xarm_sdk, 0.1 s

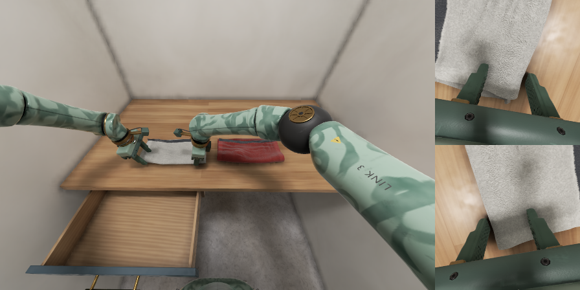R 575 92 831, 17 21 -96, 98 -1 18, 54. L 579 317 831, 16 -22 -96, -99 1 -16, 54. Base. Head 0 46. Camera 167 0 1326, 70 0 -72, 0 -100 0
right.set_servo_cartesian([575.0, 91.6, 830.9, 169.6, -12.0, 91.8])
right.set_gripper_position(416)
left.set_servo_cartesian([579.0, 317.1, 831.3, -170.5, -12.2, -92.8])
left.set_gripper_position(415)
base.move(0.0, 0.0, 0.0)
head.move(0.0, 45.8)

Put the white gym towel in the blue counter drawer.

right.set_servo_cartesian([574.5, 91.7, 825.3, 169.6, -11.9, 91.8])
left.set_servo_cartesian([578.5, 316.2, 824.7, -170.4, -12.2, -92.8])
base.move(-0.3, 0.0, 0.0)
